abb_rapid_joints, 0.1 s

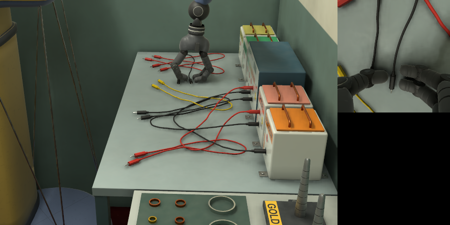R joints 79 14 -113 98 -72 -9 164, 607 17 4, -10 -9 -99, 98 18 -11, 20, tips 0 -22 159, 15 20 158, -15 21 160. Torso joints 891. Base. Camera 605 -1704 682, -4 90 -43, 100 5 0
MoveAbsJ [79.3,13.8,-113.4,98.1,-71.7,-9.2,164.0], vmax, fine, tool0;
g_MoveTo 19.5;
Set_thumb [0.0,-21.8,158.8];
Set_index [15.2,19.9,158.4];
Set_middle [-15.2,20.6,160.3];
Set_torso [891.0];
Set_base [0.0,0.0,0.0];

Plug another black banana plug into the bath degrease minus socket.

MoveAbsJ [79.1,13.9,-113.5,98.0,-71.5,-9.4,163.8], vmax, fine, tool0;
g_MoveTo 18.8;
Set_thumb [0.0,-19.3,158.8];
Set_index [15.2,18.6,160.2];
Set_middle [-15.2,18.3,160.4];
